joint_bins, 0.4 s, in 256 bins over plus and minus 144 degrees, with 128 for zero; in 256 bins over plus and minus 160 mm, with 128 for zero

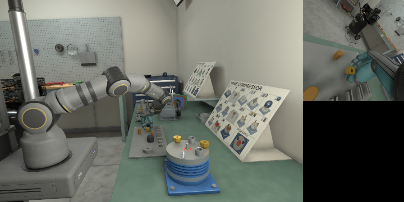R joints -12 65 44 63 -2 65 -97, 401 371 27, -1 0 -100, -70 72 1, 22, tips 13 21 104, 20 56 105, 6 56 105. Torso joints 487. Base. Camera 407 -560 368, 2 98 -20, 100 -3 -4

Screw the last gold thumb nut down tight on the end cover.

132 120 130 131 130 133 130 23 128 129 128 128 128 128 128 128 128 128 128 128 128
